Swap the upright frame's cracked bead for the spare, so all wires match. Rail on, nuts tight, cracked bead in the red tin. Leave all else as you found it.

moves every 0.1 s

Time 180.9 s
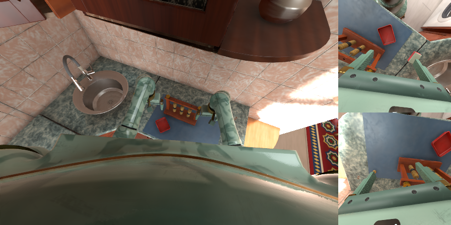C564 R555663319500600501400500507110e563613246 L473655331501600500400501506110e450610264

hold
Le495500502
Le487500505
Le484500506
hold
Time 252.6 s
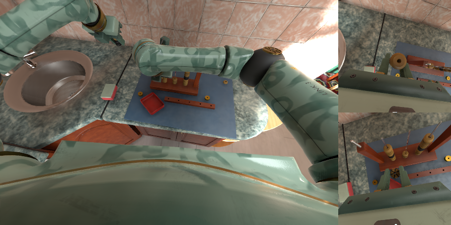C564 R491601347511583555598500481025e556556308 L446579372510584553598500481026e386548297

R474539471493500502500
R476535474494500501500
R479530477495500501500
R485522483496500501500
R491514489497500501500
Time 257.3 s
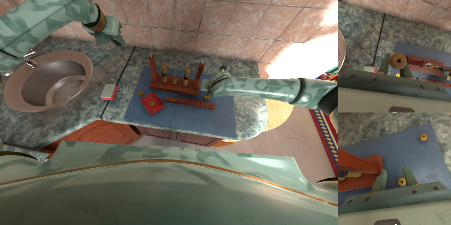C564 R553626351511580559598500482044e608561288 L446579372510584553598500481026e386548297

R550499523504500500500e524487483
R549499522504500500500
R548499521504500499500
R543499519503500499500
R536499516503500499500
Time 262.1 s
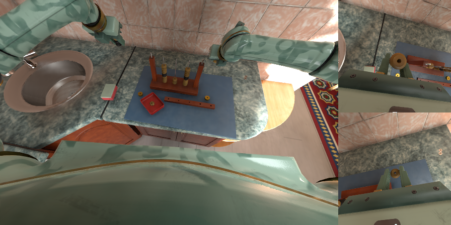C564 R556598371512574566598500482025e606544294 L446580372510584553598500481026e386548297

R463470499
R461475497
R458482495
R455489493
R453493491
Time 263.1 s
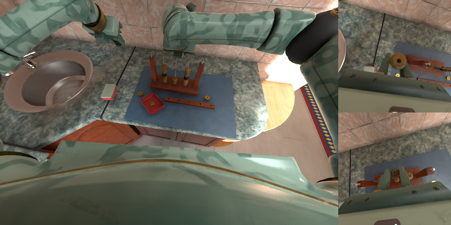C564 R511584365512574566598500482025e573537309 L446580372510584553598500481026e386548297

R489503497
R496503499
R499502499
hold
hold
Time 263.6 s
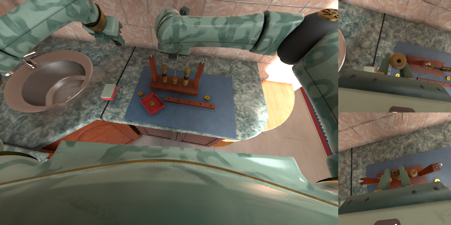C564 R506585364512574566598500482025e570538309 L446580372510584553598500481026e386548297

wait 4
R501500500
R501502500
R501505500
R501506499
R500508499
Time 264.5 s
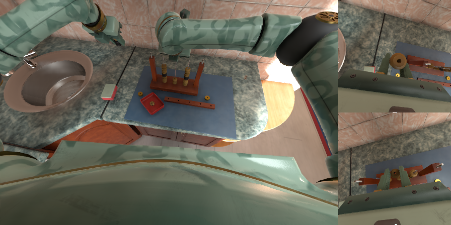C564 R507587364512574566598500482025e570539309 L446580372510584553598500481026e386548297

R500511499
R500516500
R500521500
R500526500
R500529499e497513499
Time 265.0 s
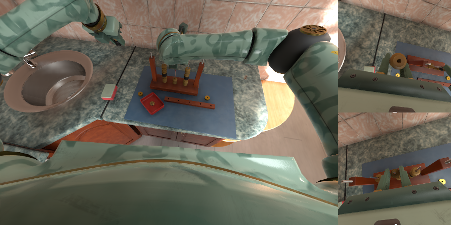C564 R507597365512574566598500482025e569545309 L446580372510584553598500481026e386548297

R500531499
R500531499
R501530499
R501528499
R500523499
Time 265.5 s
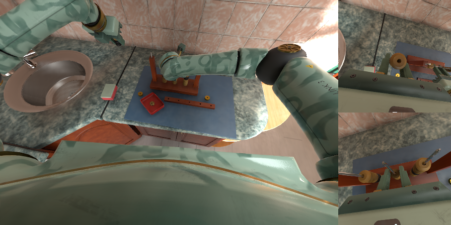C564 R507614364512574566598500482025e567554308 L446580372510584553598500481026e386548297

R500517499
R500511499
R500505500500500500510
hold
R500500499
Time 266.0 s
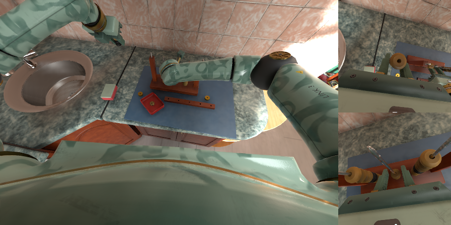C564 R507620364512574566598500482035e566557307 L446580372510584553598500481026e386548297

hold
hold
hold
R500497497 L504500499
R499494494 L510500498
R499490490 L519500496
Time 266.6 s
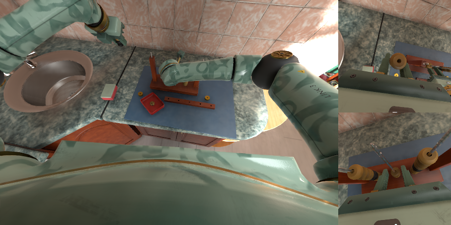C564 R507618363512574566598500482035e566557307 L449580371510584553598500481026e387549298

R501486486 L527500495
R507485481499500500500 L537501494
R515486478498501500500 L544502493
R527491476497501501500 L548503493
R537496476496500501500 L549504493
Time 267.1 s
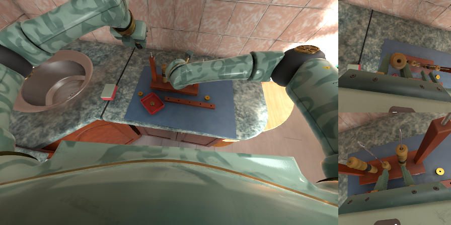C564 R515612351511577563598501482035e576553306 L471581368510584553598500481026e400549307

R545499476495500500500 L550504493
R548501475494500500500 L550504493
R550502474494500501500 L549504493
R550502474494500501500 L547505493
R549502475494500501500 L542506494
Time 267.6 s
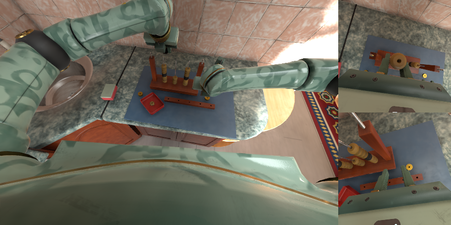C564 R541612338509583555598501482035e602550296 L498584364510584553598500481026e421549315

R548502476495500500500 L535507496
R541501479496501500500 L525506497
R533501483496501500500e528491473 L516505497
R522500488497500500500 L507504498
R512500493498500500500 L502503499
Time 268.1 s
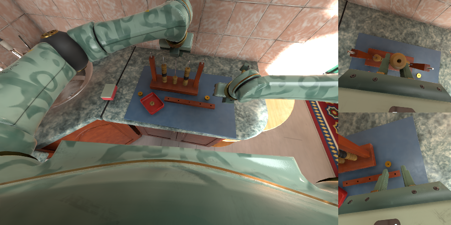C564 R558613329509586550598500482035e620546280 L508587363510584553598500481026e432551317

R505500497
hold
R500500500
hold
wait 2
L500501500
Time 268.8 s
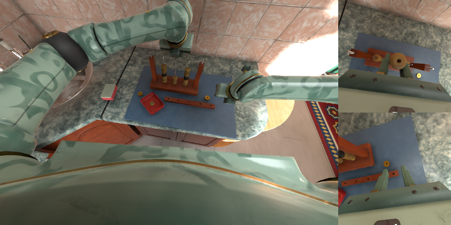C564 R560613329509587549598500482035e621546279 L508588363510584553598500481026e432551317

L500502500
L500504499
L501506499
L501508500
L500509500
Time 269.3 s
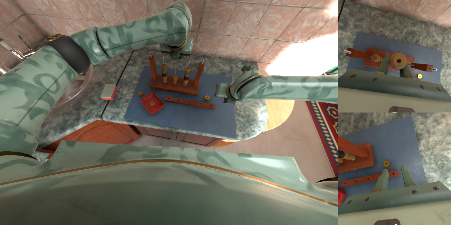C564 R560613329509587549598500482035e621546279 L508591363510584553598500481026e433553317

L500512499
L501517499
L501518500
L501519499
L501520499
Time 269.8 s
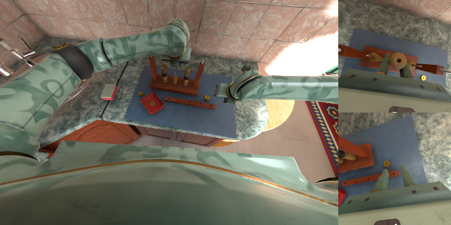C564 R560613329509587549598500482035e621546279 L508600363510584553598500481026e433557315

L501520500
L501522499
L501522499
L501524499
L501524500
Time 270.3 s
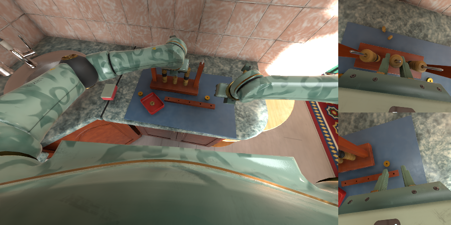C564 R560613329509587549598500482035e621546279 L508613363511584553598500481026e433564313

L501521499
L501515499
L501509499
L501504500500501500510
L501501500500501500509
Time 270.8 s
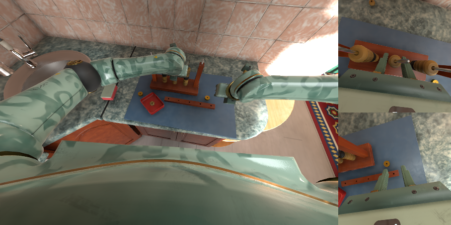C564 R560613329509587549598500482035e621546279 L509619363511584553598500480036e434567312

hold
hold
hold
L499499500
hold
hold
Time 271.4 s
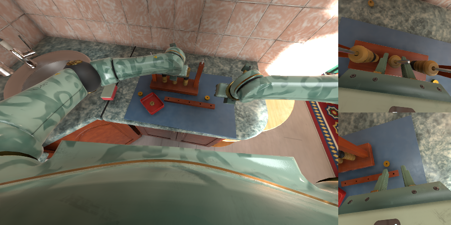C564 R560613329509587549598500482035e621546279 L508619363511584553598499480035e433567312

L499497497
R500500499500500500510 L499494494
R498501499499503500500 L497490490
R495502500498507501500 L494487486
R491505501496513501500 L487486485
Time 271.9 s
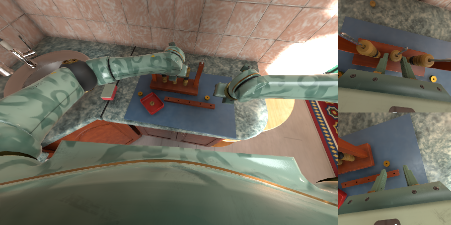C564 R559614329511587547597500477045e619546281 L507615359511584553598499480035e430566312

R487508501494519502500 L478487485
R482510501492526504500 L466492487499499501500e467500494
R479512500491530505500 L457497490
R477512501491532506500 L450501493498500500500
R476512501492532507500 L446503494498500500500
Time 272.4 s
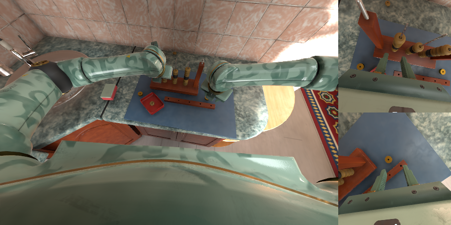C564 R549620329522594525574500433045e604548295 L488611353511585552598500481035e411565308

R475513501493532508500 L445504494498500501500
R475513501494532509500 L446503494
R475512501496532510500 L447503495499500500500
R475512502497532510500 L448503495498500500500
R475512503498531510500 L454502495
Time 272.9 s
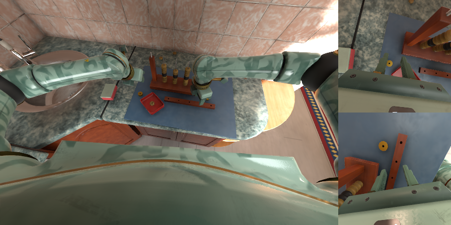C564 R536627330513599503521500402045e592552301 L458613350510586550598500480035e386560293

R477511503499528510500 L463502496
R482508503500523508500 L476501497
R487506503501517506500 L486501498499500501500
R492504502501510504500 L493500499
R497502500500504502500
